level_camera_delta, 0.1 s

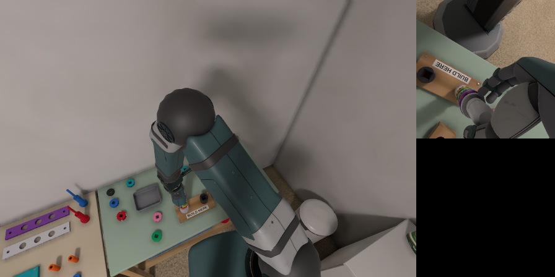R -120 819 368, -13 80 59, 17 60 -78, 45, tips 15 17 124, 24 77 125, 6 77 125. Base. Camera 1055, 0 78 63, 100 0 0

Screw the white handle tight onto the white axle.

R500500501500462500495t500506500i500495500m500495500 B500500500
